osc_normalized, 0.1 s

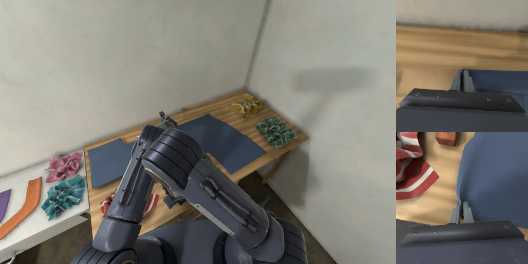R 314 78 816, 17 13 -98, 63 -78 1, 7. L 760 138 818, 56 20 -81, 35 -94 1, 7. Base. Head -6 49. Camera 58 0 1596, 65 -7 -76, -10 -100 1

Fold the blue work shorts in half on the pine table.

[0.011, -0.001, 0.017, -0.001, -0.007, -0.001, 0.85, 0.003, -0.002, 0.012, -0.005, -0.005, -0.002, 0.86, 0.000, 0.000, 0.000, 0.000, 0.000]
